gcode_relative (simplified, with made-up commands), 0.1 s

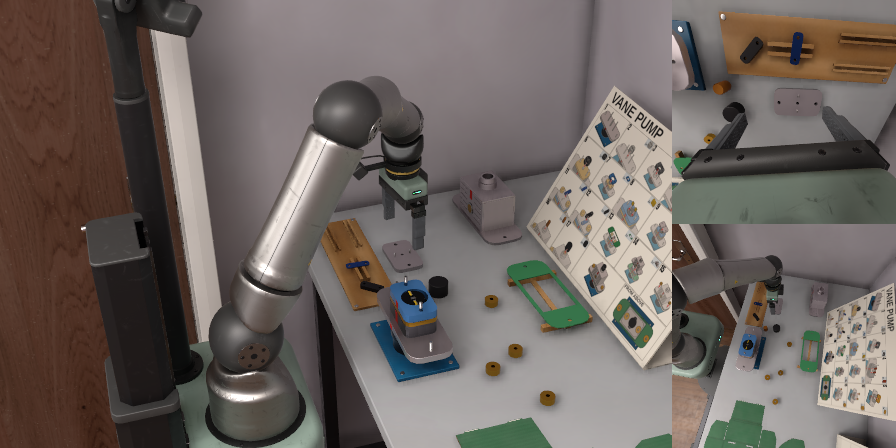R 398 301 950, 0 -1 -100, -15 99 -1, 110. Base. Camera -107 -1229 1993, 20 82 -54, 96 -27 -5

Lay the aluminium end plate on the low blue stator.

G91 G1 X1.7 Y7.5 Z-10.9 A0.0 B0.1 C-1.7 S110.0
